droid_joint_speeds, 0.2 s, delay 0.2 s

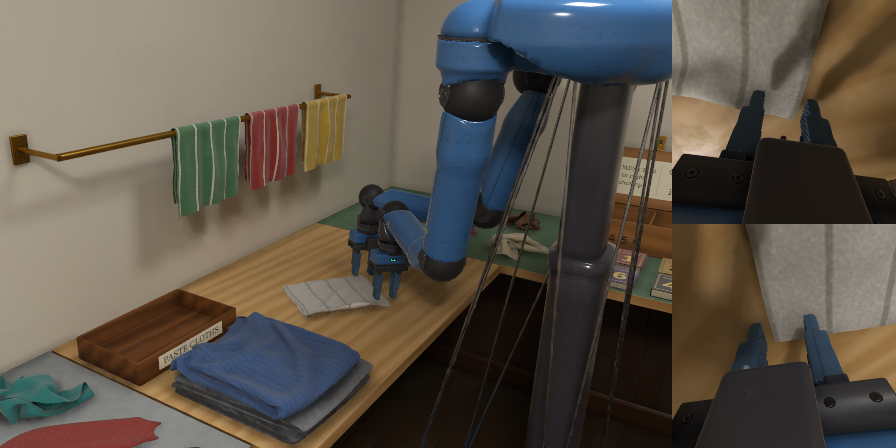R joints -8 8 86 3 -91 -135, 497 -145 28, 6 7 -100, 60 80 9, 38. L joints -45 5 90 -5 -96 7, 370 -43 28, 5 7 -100, -60 -79 -9, 38. Torso joints 751. Base. Camera -337 1344 769, 50 -80 -33, -84 -54 2

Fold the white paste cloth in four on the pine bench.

[0.00, -0.01, 0.00, 0.00, 0.01, 0.00, 0.59, 0.00, -0.01, -0.01, 0.00, 0.02, 0.00, 0.60, 0.000, 0.000, 0.000, 0.00]
